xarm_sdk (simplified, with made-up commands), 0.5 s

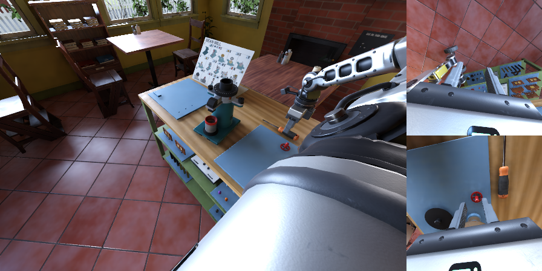R 193 -632 904, 0 0 -100, 4 -100 0, 36. L 359 240 1003, 0 0 -100, 87 -50 -1, 52. Base. Head -42 47. Camera 99 -53 1343, 51 -46 -73, -67 -74 0
right.set_servo_cartesian([192.8, -632.3, 903.5, -179.8, 0.1, 2.6])
right.set_gripper_position(275)
left.set_servo_cartesian([359.5, 240.0, 1003.0, -179.7, 0.0, 60.1])
left.set_gripper_position(399)
base.move(0.0, 0.0, 0.0)
head.move(-41.9, 47.0)

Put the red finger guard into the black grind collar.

right.set_servo_cartesian([165.4, -640.6, 861.4, -179.9, 0.0, 0.7])
right.set_gripper_position(229)
left.set_servo_cartesian([359.4, 240.0, 1003.1, -179.7, -0.1, 60.1])
